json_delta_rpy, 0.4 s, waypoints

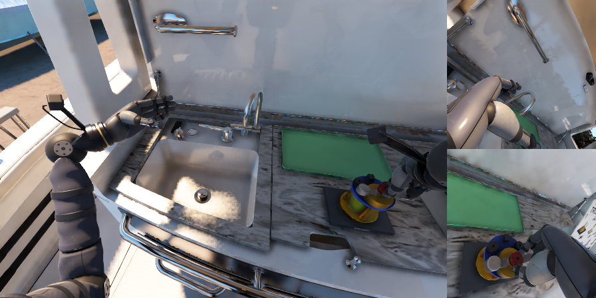R 430 -340 148, 1 0 -100, 79 -61 0, 6, tips 13 32 124, 16 62 125, 6 44 63, -10 42 56, -22 42 51. L 519 202 257, 14 -99 7, -99 -13 7, 96, tips 15 12 123, 21 -106 124, 4 -106 125, -13 -107 122, -28 -104 102. Base. Camera 129 7 545, 69 9 -72, 12 -99 0

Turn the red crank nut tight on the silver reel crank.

{"right": {"position": {"x": 2.3, "y": 3.7, "z": 0.4}, "rotation": {"roll": -0.1, "pitch": 0.1, "yaw": -6.1}, "grip": 0.00, "thumb": {"thumb_x": 9.6, "thumb_y": 32.1, "thumb_z": -15.2}, "index": {"index_x": 5.8, "index_y": -30.4, "index_z": -14.8}, "middle": {"middle_x": 0.0, "middle_y": 0.3, "middle_z": -0.1}, "ring": {"ring_x": -1.0, "ring_y": 1.1, "ring_z": -1.1}, "little": {"little_x": 0.3, "little_y": 0.2, "little_z": -0.2}}, "left": {"position": {"x": 0.7, "y": 1.9, "z": -0.5}, "rotation": {"roll": -0.1, "pitch": 0.0, "yaw": 0.0}}, "base": {"forward": -0.1, "left": 0.0, "turn_left": 0.0}}
